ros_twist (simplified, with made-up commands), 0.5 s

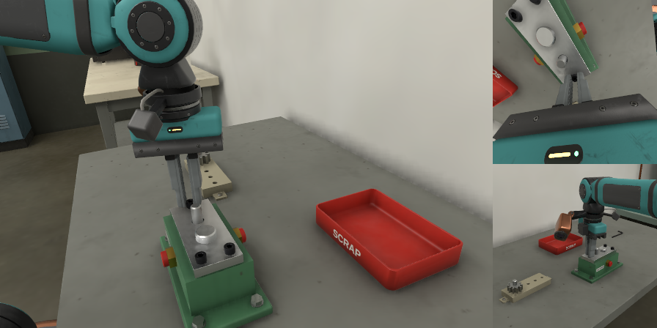R 418 -240 92, 0 0 -100, -87 49 0, 11. Camera 279 -635 323, 47 78 -42, 84 -54 -7

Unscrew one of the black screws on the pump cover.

twist: {linear: {x: 0.000, y: -0.001, z: 0.001}, angular: {x: 0.00, y: -0.01, z: 1.92}}
gripper: {position: 0.000}
